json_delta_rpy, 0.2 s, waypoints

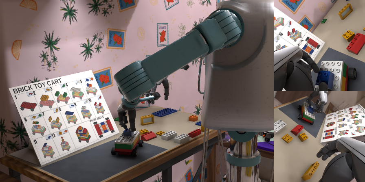R 415 -229 124, 0 0 -100, 46 89 0, 75, tips 15 3 124, 24 91 125, 6 95 125. L 417 116 84, -2 2 -100, -80 60 3, 16, tips 17 -25 107, 17 -67 108, 6 -45 63. Base. Camera -195 1429 585, 39 -89 -23, -92 -39 -2

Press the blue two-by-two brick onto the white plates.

{"right": {"position": {"x": -47.6, "y": -29.4, "z": -13.2}, "rotation": {"roll": 0.1, "pitch": 0.2, "yaw": 2.6}, "grip": 0.56, "thumb": {"thumb_x": 0.0, "thumb_y": 12.9, "thumb_z": 0.0}, "index": {"index_x": 0.0, "index_y": -11.5, "index_z": 0.0}, "middle": {"middle_x": 0.0, "middle_y": -12.0, "middle_z": 0.0}}, "left": {"position": {"x": -0.3, "y": 0.0, "z": -0.4}, "rotation": {"roll": 0.1, "pitch": 0.1, "yaw": 0.0}, "grip": 0.19, "thumb": {"thumb_x": -0.1, "thumb_y": 1.0, "thumb_z": 0.0}, "index": {"index_x": 0.0, "index_y": -1.3, "index_z": 0.1}, "middle": {"middle_x": 0.0, "middle_y": -0.1, "middle_z": 0.0}}, "base": {"forward": 0.0, "left": 0.1, "turn_left": 0.0}}
